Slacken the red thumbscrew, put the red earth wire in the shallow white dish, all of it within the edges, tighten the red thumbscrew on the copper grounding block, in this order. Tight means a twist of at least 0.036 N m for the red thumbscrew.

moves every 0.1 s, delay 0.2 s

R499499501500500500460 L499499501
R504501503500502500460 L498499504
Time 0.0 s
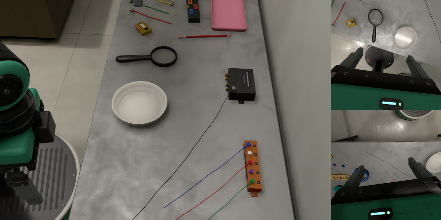C552 R450626318500600500490500600110e382595259 L484617429499600500510500400110e443576512

R512504506500505500460 L496499510
R526508511500508500460e522480507 L493499521
R540513517500511500466e536475513 L490500533
R547517521500513500500e544475518 L488500539
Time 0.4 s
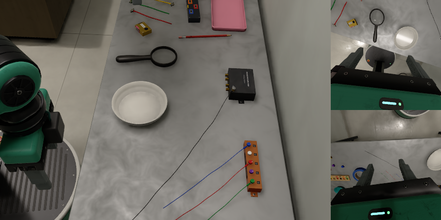C552 R454628319500600500496500600053e384593260 L483617431499600500510500400110e442576513

R549517521500514499500e546480521 L487499540
R549516520500514499500 L487499539
R548517519500513499500 L486499539
R549517520500513499500 L486499540
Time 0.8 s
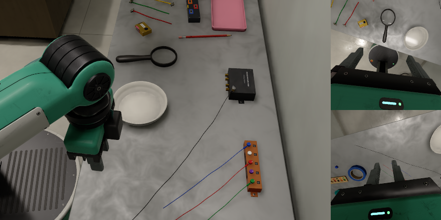C552 R475635328499600500515500599030e401583267 L479617448500600500510500400110e436577528

R549517520500514499500 L487499540
R549516520500514499500e544493535 L488499540
R550516520500514499500e542496537 L487499540
R550516520500514499500e541501539 L489499533
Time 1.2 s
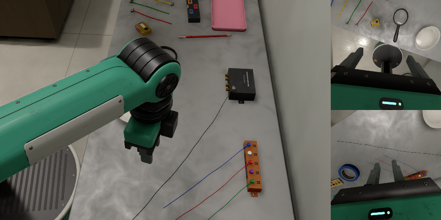C552 R497643336499600500535500594030e420578279 L474617465500600500510500400110e428580542

R549517520500514499500e540506541 L492499522
R550518519500514498500 L495499510
R549520518500513499500 L498499503
R546525517500513499500
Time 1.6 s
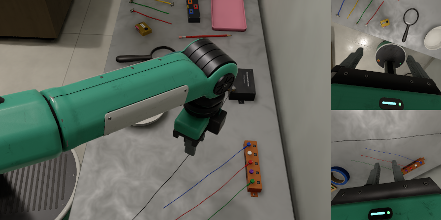C552 R519651345499600500553500584030e438578295 L470617477500600500510500400110e419582552

R542531516499514499500
R533529513499512499500
R522522509500509499500
R511512504500506498500
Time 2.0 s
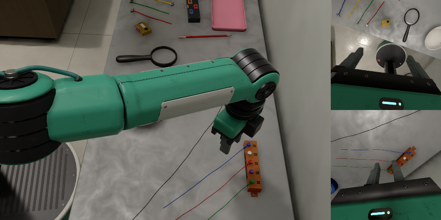C552 R539664352499600500569501572030e453587315 L470617477499600500510500400110e419582553

R503504500
hold
hold
hold
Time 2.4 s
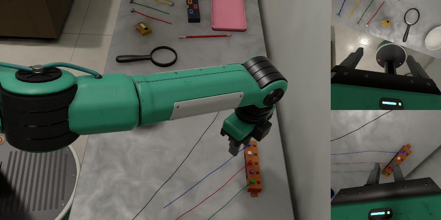C552 R543669354500600500574500567030e457593322 L470617477499600500510500400110e419582553

L499500500
R499498500
R498497500 L498499500
hold
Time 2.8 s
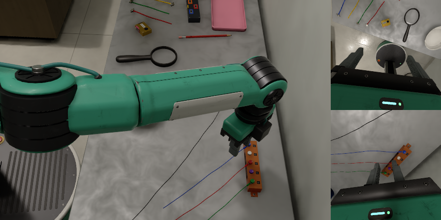C552 R543669354500600500574500567030e457593322 L470617477499600500510500400110e419582553

hold
hold
R500502502500521500485
R501505504500543500500e505502513
R501508504500550500500e506503514
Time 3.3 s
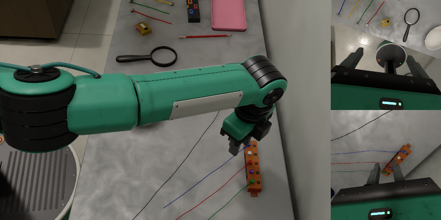C552 R543668354500600500574500567030e457592322 L470617477499600500510500400110e418582553

R500508502500551500500e504503511
R499509500499551500500
R499508499499547500500
R498505499500529500500
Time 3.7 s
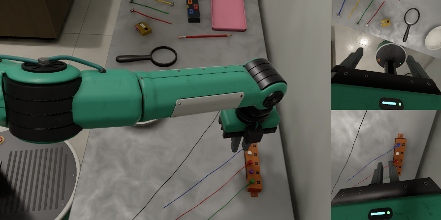C552 R544672356500600500600500504015e458592325 L470617477499600500510500400110e418582553

R498501500500510500500
hold
R499499500500500499500
hold
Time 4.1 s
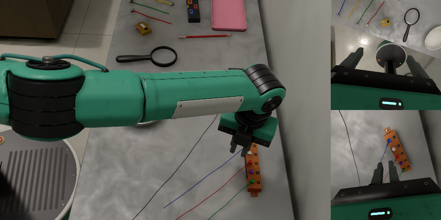C552 R544674355499600500591501460015e459593327 L470617477499600500510500400110e418582553

hold
R508500497
R517503494
R519508494
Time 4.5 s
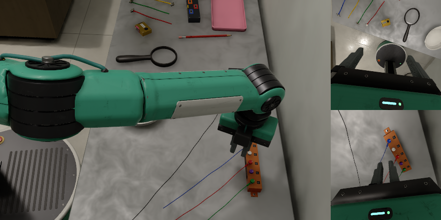C552 R544674355500600500591500459015e458593326 L470617477499600500510500400110e418582553

R514511494
R507507496
hold
hold
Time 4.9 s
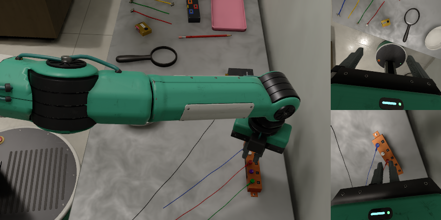C552 R552678353500600500591500460015e462602336 L470617477499600500510500400110e418582553

R497499500
hold
hold
R498502500
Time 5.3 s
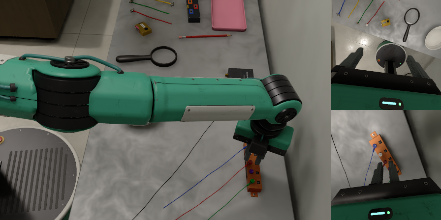C552 R553678352500600500591500460015e462603337 L470617477500600500510500400110e418582553

R497505500
R497507500
R498507500
hold
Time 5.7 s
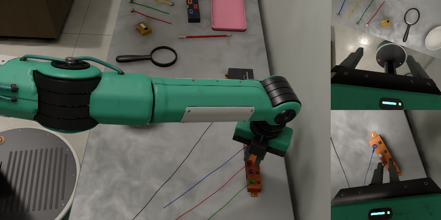C552 R553680353500600500591500460015e462603337 L470617477499600500510500400110e418582553

R498500500
R498498500500500500485
hold
hold
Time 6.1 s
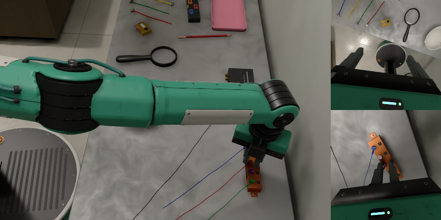C552 R553682353500600500591500460015e462605337 L470617477499600500510500400110e418582553

hold
R499499499500497500500
R499499499500481500500
R499499499500463499500
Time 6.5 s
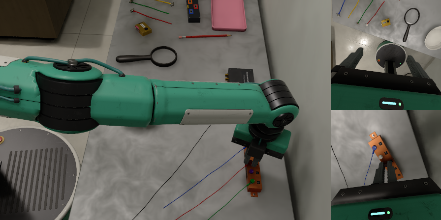C552 R552682353500600500592500460008e462605338 L470617477499600500510500400110e418582553

R499499499501455499500
R499499499501454500500
R499499500500454500500
R499499500500453500500
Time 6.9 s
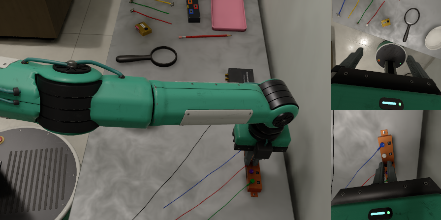C552 R552682353500600500600500504008e462606337 L470617477499600500510500400110e418582553

R499498500501453500500
R499498500501454500500
R499498500501454499500
R499498500500456499510
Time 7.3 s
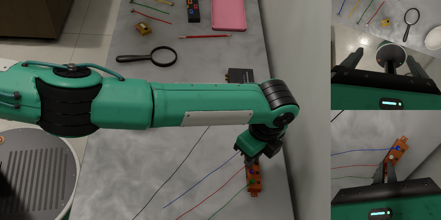C552 R552682353499600500574501567008e462607337 L470617477499600500510500400110e418582553

R499498500500472499506
hold
hold
R498499499500500500500
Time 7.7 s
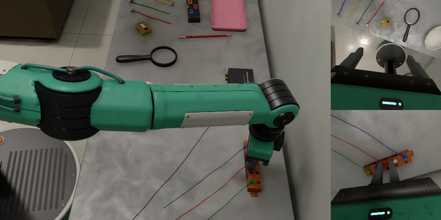C552 R552682353500600500525500597014e462607336 L470617477499600500510500400110e418582553

hold
R497499500
hold
hold
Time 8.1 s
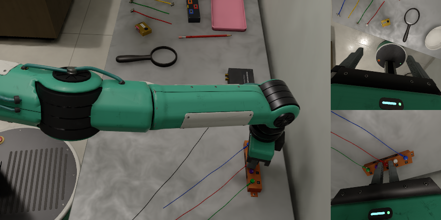C552 R553682353500600500524500597014e462608337 L470617477499600500510500400110e418582553

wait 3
R497499500
hold
R497498500
hold
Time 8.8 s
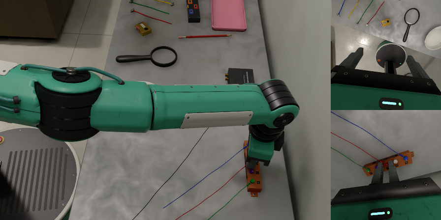C552 R552682353500600500524500597014e462607336 L470617477499600500510500400110e418582553

hold
R498493500e503498508
R498488500500502500500
R495490499501514503500
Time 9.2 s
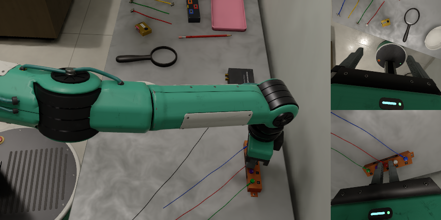C552 R552682353500600500524500597014e461607335 L470617477499600500510500400110e418582553

R492497497503528506500
R491500497504538508500
R490500498506543508500
R489499498507546507500
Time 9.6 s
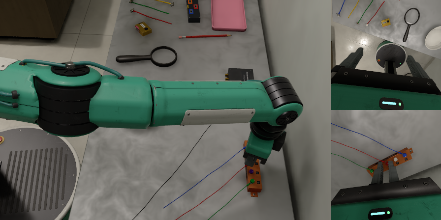C552 R551679352496600502544500590014e462606337 L470617477499600500510500400110e418582553

R489498497508547506500
R491498498510546504500
R493498498511546502500e487492459
R494498498511547500500
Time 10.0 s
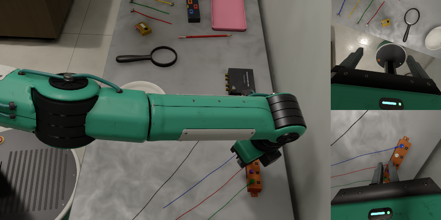C552 R548679351491598518591500542014e460607331 L470617477499600500510500400110e418582553

R494498498511547499500
R495498497510546497500
R496498496509545495500
R497498496508541494500
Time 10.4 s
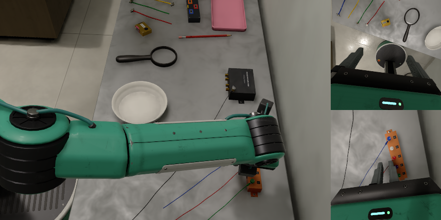C552 R546679350510593534596500473014e452602310 L470617477499600500510500400110e418582553

R497498496507534494500
R498498498504520496500e494493493
hold
hold
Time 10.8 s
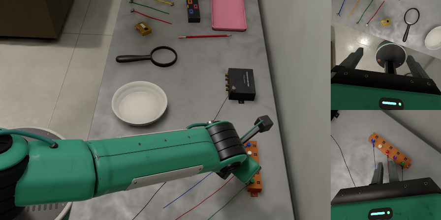C552 R545679348538587531564500423014e444594298 L470617477499600500510500400110e418582553

hold
hold
hold
hold
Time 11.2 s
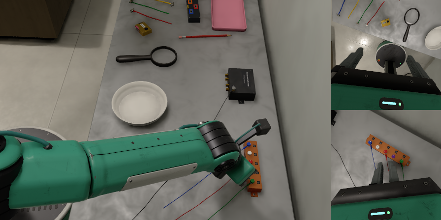C552 R545679348540587529559500419014e443594297 L470617477499600500510500400110e419582553

R500499501
hold
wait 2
R499504500
R499509499500501500500
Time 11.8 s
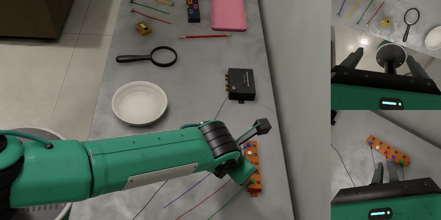C552 R545679348540587530559500419014e443594297 L470617477499600500510500400110e418582553

R499512499
R500511499
R500506499
hold
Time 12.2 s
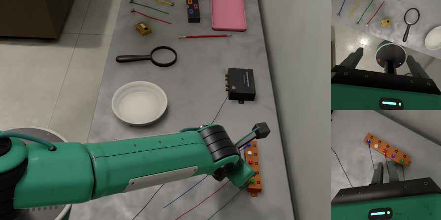C552 R545683347540587529559500419014e444596298 L470617477499600500510500400110e418582553

R498499500
R498499501500500500486
hold
hold
